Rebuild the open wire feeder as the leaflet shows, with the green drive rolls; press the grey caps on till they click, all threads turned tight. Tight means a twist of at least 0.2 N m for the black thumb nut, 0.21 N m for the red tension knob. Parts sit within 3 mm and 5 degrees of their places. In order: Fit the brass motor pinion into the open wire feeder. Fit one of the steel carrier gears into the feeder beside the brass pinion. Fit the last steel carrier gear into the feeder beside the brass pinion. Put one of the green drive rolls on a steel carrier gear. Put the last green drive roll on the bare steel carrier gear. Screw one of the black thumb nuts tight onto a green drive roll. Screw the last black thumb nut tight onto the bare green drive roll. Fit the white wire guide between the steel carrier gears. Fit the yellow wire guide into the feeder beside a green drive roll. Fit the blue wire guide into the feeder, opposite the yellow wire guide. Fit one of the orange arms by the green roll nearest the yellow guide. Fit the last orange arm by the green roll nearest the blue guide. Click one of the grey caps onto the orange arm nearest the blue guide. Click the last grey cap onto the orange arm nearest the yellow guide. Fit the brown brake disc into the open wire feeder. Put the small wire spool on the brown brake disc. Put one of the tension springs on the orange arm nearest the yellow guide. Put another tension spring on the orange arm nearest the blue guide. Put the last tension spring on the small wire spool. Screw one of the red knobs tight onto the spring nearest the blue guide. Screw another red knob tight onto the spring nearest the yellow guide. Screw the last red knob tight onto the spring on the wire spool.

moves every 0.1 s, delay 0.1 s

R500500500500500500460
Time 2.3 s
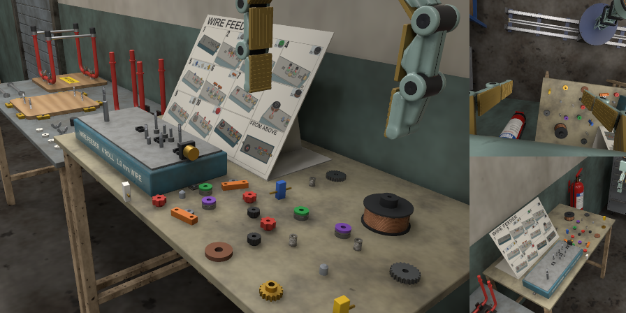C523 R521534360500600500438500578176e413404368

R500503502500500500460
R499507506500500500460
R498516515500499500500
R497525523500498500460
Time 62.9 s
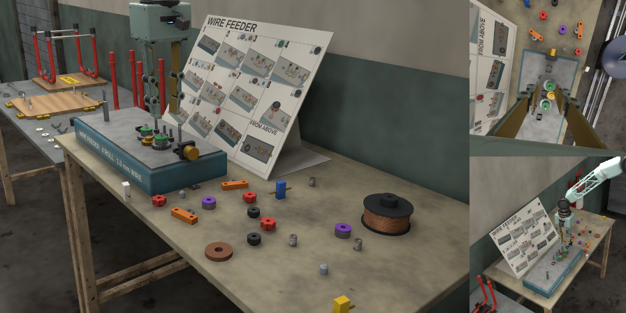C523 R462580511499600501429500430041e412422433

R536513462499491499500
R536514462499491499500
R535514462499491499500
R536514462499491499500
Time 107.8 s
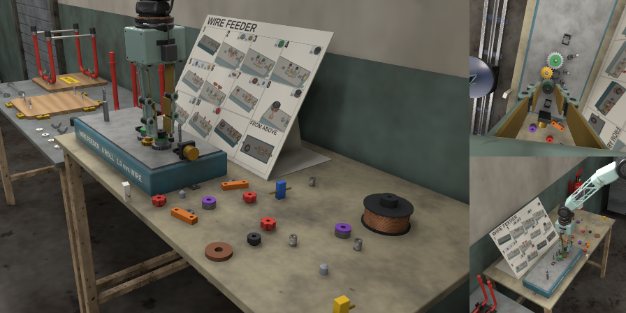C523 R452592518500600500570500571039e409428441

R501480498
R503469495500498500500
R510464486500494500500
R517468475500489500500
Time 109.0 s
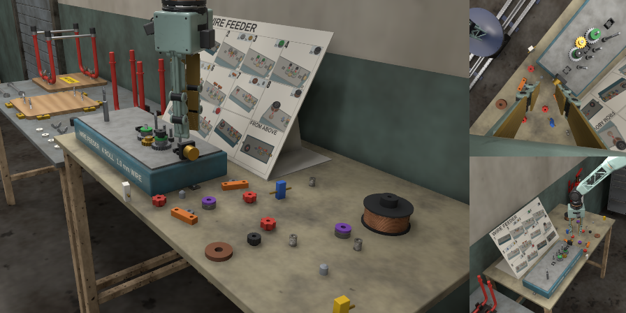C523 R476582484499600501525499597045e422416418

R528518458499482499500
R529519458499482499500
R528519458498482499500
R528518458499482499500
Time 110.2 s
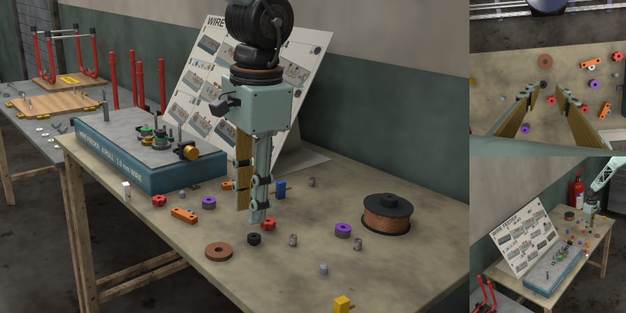C523 R509607437499600501453499588045e451427399

R502506498
R501503500499500499500
hold
hold
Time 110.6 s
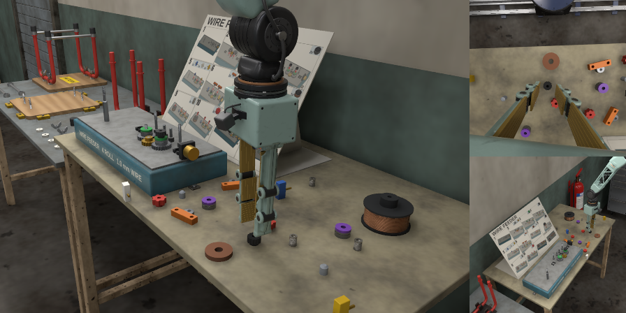C523 R510609436500600500453500588045e452428399

hold
R499504500
R499509500
R500515500
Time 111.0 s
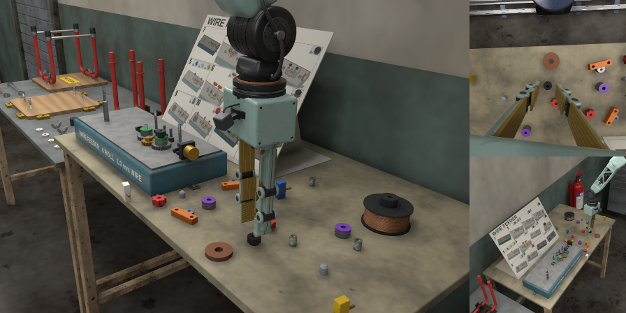C523 R510610436500600500453500588045e453429400

R500517500
R500514500
R500509500
R500504500
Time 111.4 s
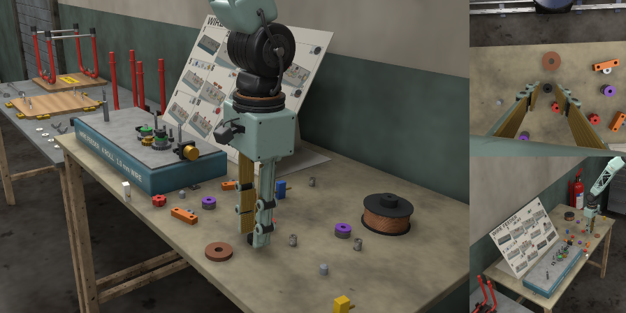C523 R510616436500600500453500588045e455433402

hold
hold
hold
R500500500500500500460
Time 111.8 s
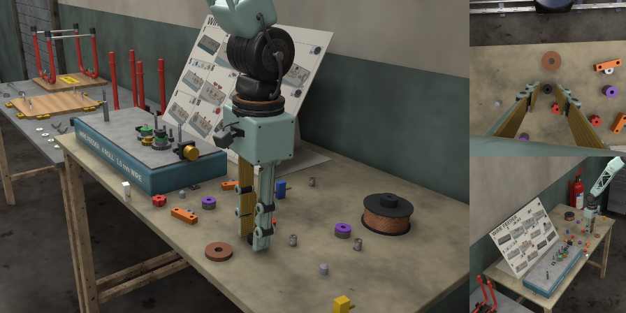C523 R510616436500600500453500588045e455433402

R500500500500500500460
R500500500500500500460
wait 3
R500500500500500500460
R500500500500500500469
hold
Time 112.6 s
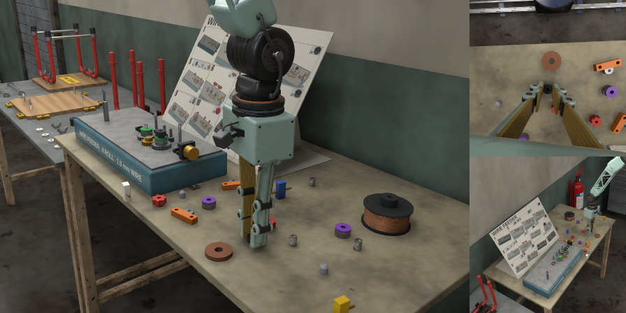C523 R510616436500600500453500588025e455433402

hold
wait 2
R500493500
R500485501
R497471504500498500500
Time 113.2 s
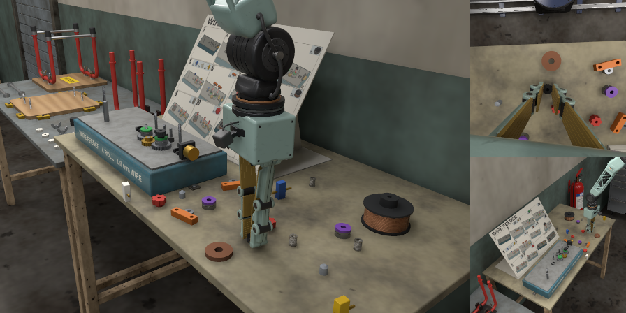C523 R510615436500600500453500588024e454431401

R494462509500496500500
R487457518499492501500
R481460527499488501500
R475469536499485501500
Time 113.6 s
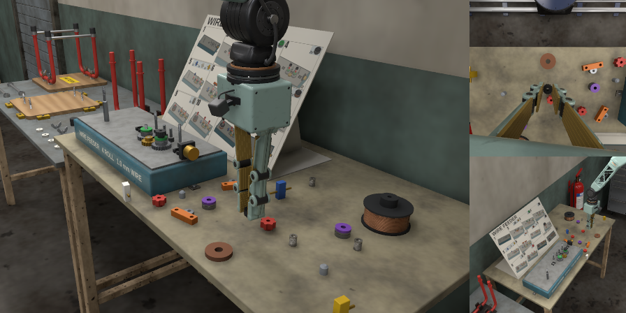C523 R506599441501600500445500584024e443420401

R472475542500483501500
R470485545500481501500
R470490545500480501500
R469494545501480501500
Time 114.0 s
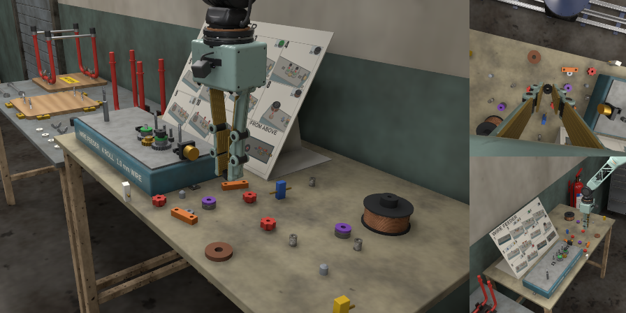C523 R494589458501600499426501567024e432417409

R469495545501481501500
R469496545501481501500
R469495546501481501500
R469495546501481501500
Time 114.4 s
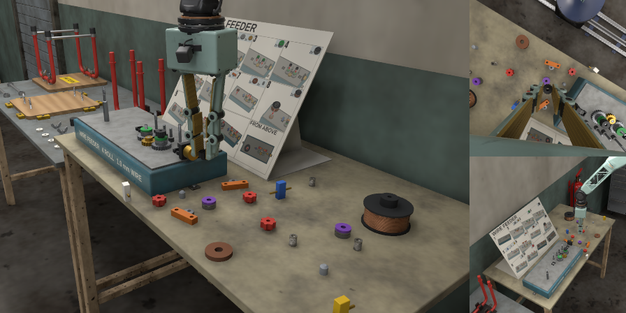C523 R480587477501600499410502543024e423417419

R469495545501481501500
R469495545501480501500
R469495545502480501500
R469495545502481501500
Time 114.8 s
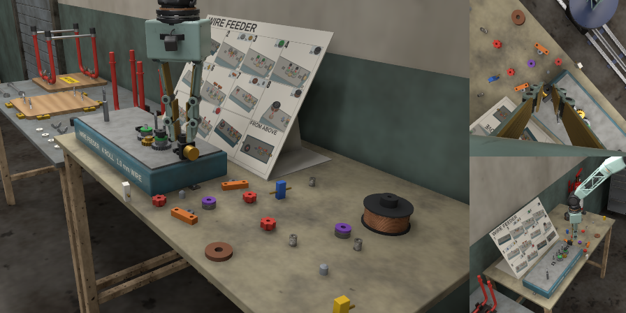C523 R467585496501600499401501515024e414420429

R469496545502481501500
R469496545501481501500
R470496545501481501500
R471496543501482501500
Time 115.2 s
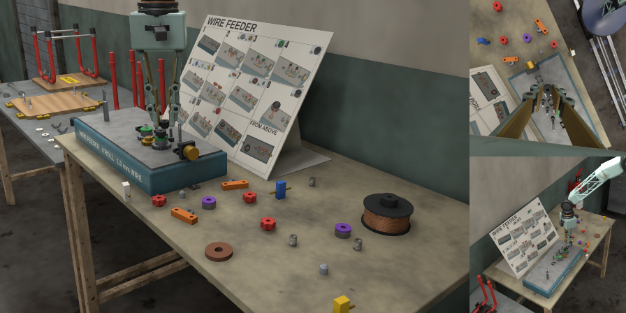C523 R453583515501600499401501487024e406423438

R473499540501483501500
R477503533502485501500
R483507526502489500500
R490509515502494500500
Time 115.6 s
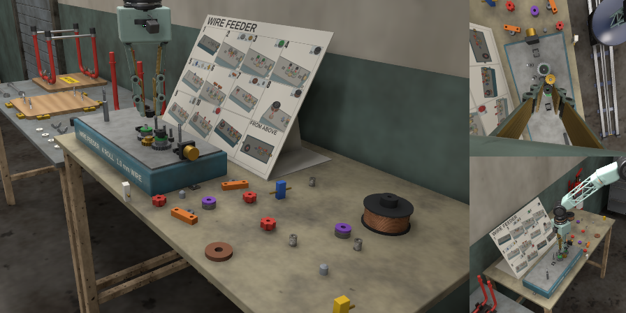C523 R442583530500600499407500464024e400429446

R496509507501497500500
R499505501501499501500
hold
hold
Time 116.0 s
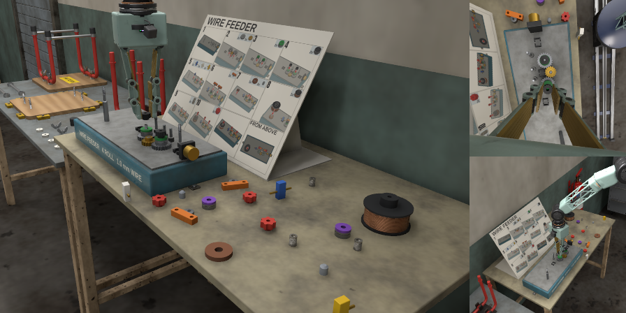C523 R440586533500600500408500460024e400430448

hold
R500504500
R500508501
R500512501
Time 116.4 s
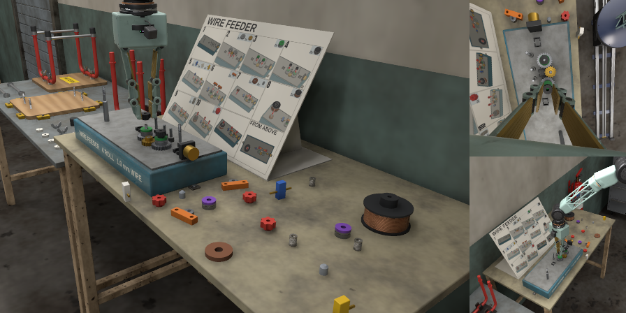C523 R440586533500600500408500460024e400431448

R500512500
R500510500
R500507500
hold
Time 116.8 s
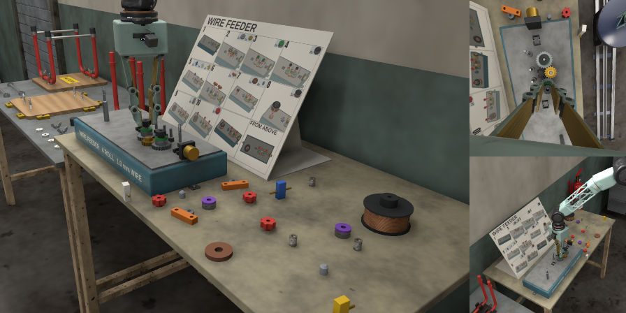C523 R440591533500600500408500460024e401433450

hold
R500503500501517500500
R500503500500533500500
R500503500500541500500
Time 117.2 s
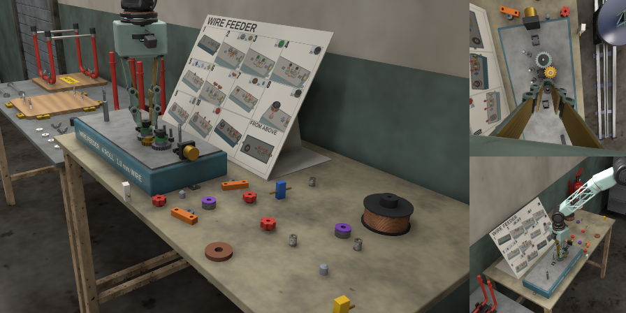C523 R440591533500600500403500476024e401433449

R500503500500541500500
R500503500500541500500
R500503501500541500500
R500503500500541500500
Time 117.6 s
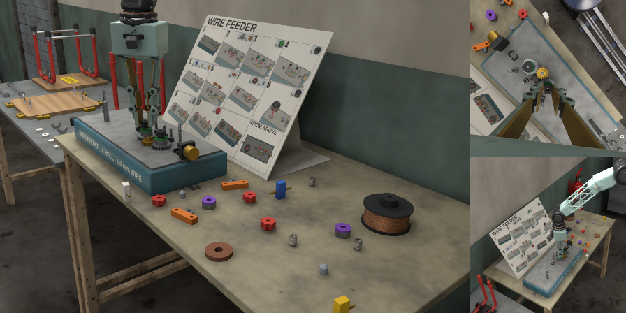C523 R440591533500600500406500534024e401433449

R500503500500542500500
R500503500500543500500
R500503500500543500500
R500503500500543500500
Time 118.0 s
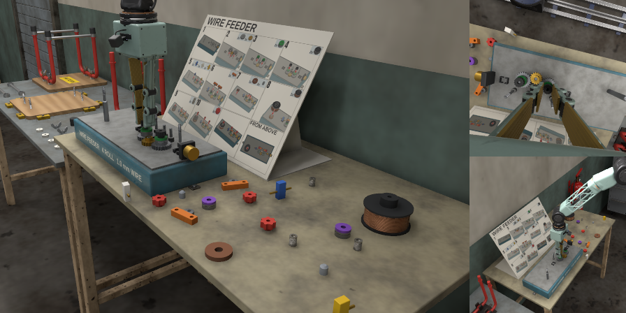C523 R440591533500600500450500586024e401432449

R500503500500543500500
R500503500500542500500
R500503500500543500500
R500503500500543500500
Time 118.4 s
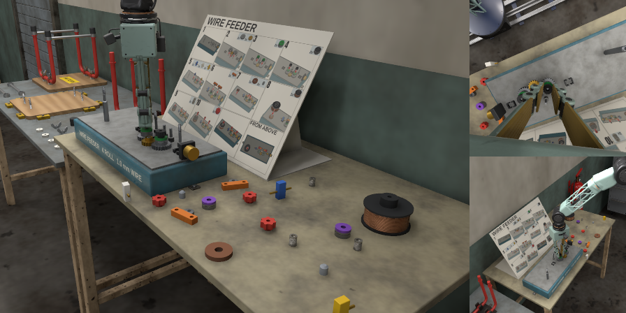C523 R440591533500600500501500600024e401432449

R500503500500543500500
R500503500500543500500
R500503500500543500500
R500503500500543500500
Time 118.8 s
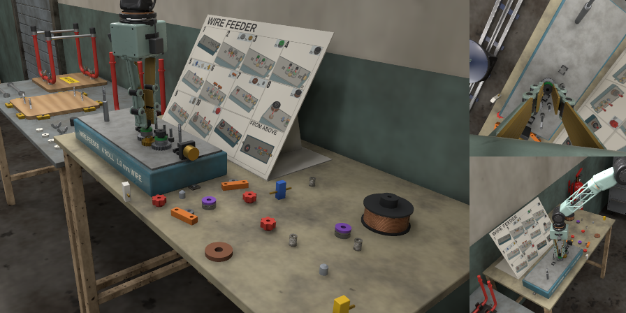C523 R440591533500600500560499580024e401432449

R500502500500543500500
R500502500500543501500
R500502500500543501500
R500502500500543500500
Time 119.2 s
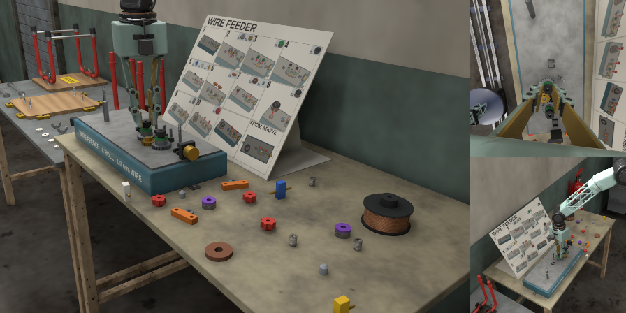C523 R440591533500600500596500529024e401433449

R500502500500542500500
R500502500500530500500
R500502500500514500500
hold
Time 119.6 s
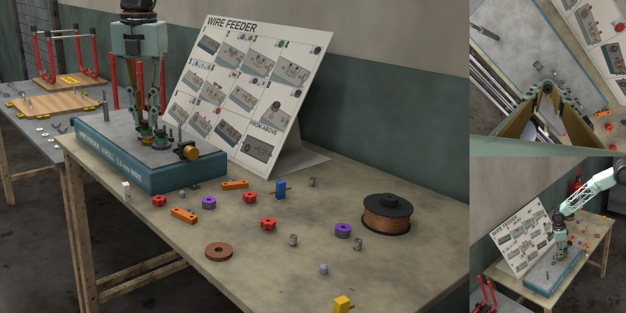C523 R440591533500600500598500480024e401433450

hold
R500502500500497500510
R500502500500492501500
R500502500500479501500
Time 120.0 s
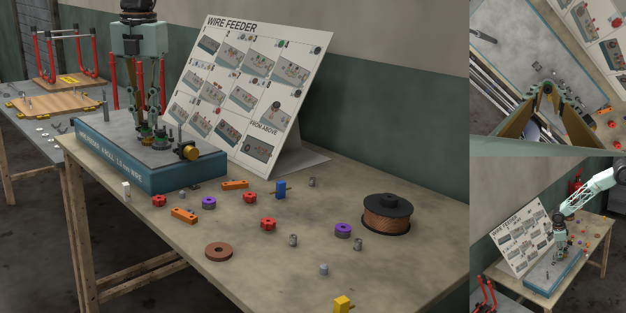C523 R440591533500600500598500482024e401433450

R500502500500466500500
R500500500500459500500
R500499500500458500500
R500500500500459500500
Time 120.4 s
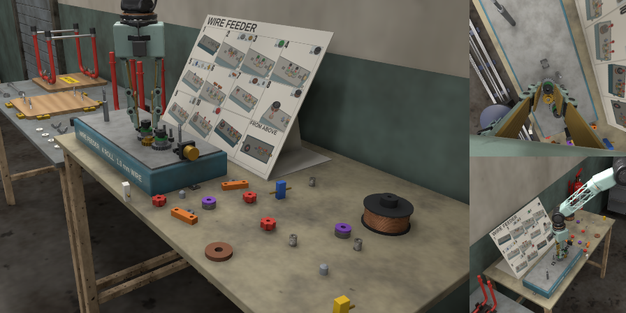C523 R440591533500600500595500531034e401433450

R500499500500459500500
R500500500500459500500
R500500500500459500500
R500500500500459500500
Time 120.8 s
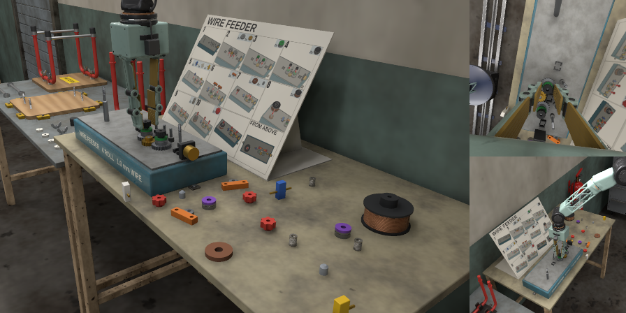C523 R440591533500600500560500580034e401433450

R500500500500459500500
R500500500500459500500
R500500500500459500500
R500500500500459500500
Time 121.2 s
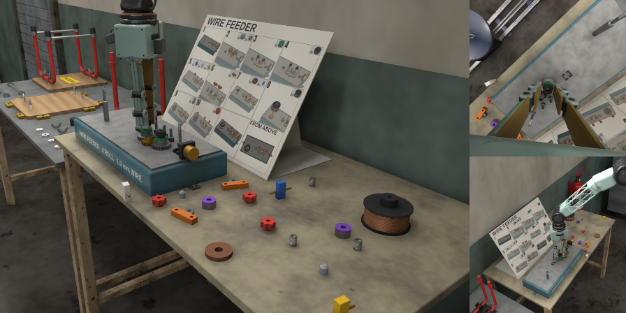C523 R440591533500600500503500600034e401433450

R500500500500459500500
R500500500500459500500
R500500500500459500500
R500500500500459500500
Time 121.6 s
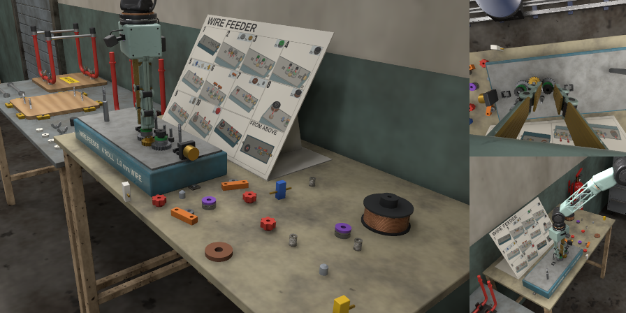C523 R440591533500600500445500584034e401433450

R500500500500459500500
R500499500500459500500
R500500500500459500500
R500500500500459500500
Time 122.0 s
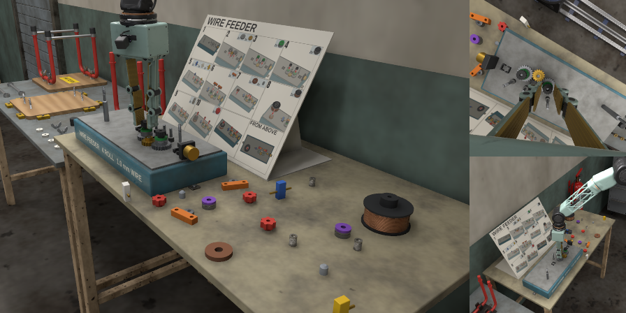C523 R440591533500600500407500537034e401433449

R500500500500459500500
R500500500500459500500
R500500500500459500500
R500500500500459500500
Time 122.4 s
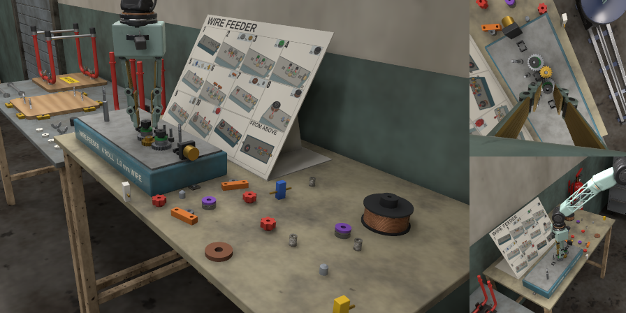C523 R440591533500600500403500477034e401433449

R500500500500459500500
R500500500500459500500
R500500500500459500500
R500500500500459500500
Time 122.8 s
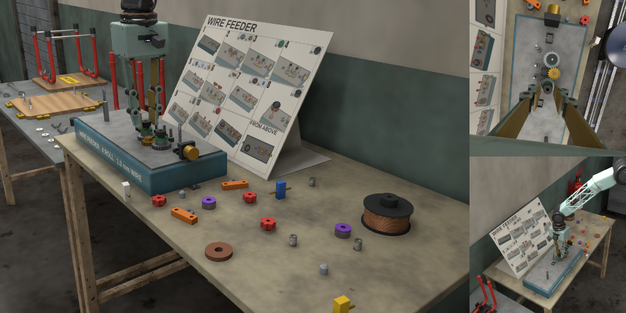C523 R440591533500600500439500421034e401433449

R500499500500459500500
R500500500500459500500
R500500500500459500500
R500500500500459500500
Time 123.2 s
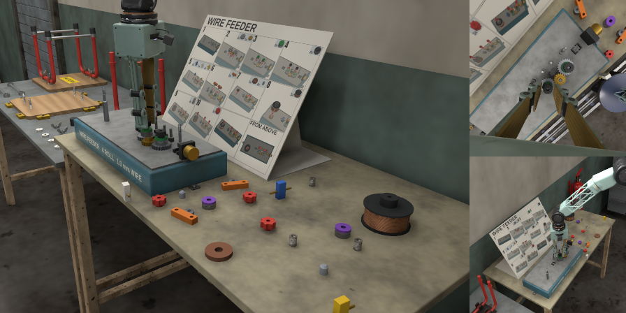C523 R440591533500600500488500401034e401433450

R500500500500458500500
R500500500500458500500
R500500500500459500500
R500499500500460500500
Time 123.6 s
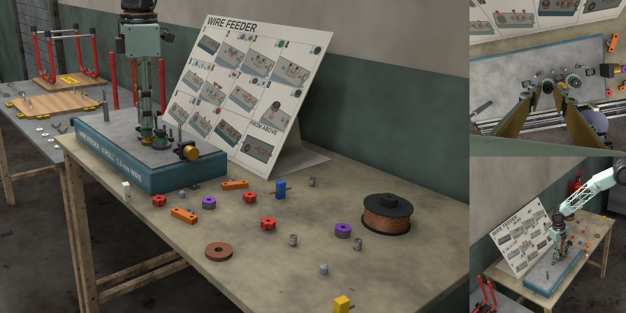C523 R440591533500600500548500412034e401433450

R500499500500465500466
hold
R500500500500503500500
R500501500500524500500
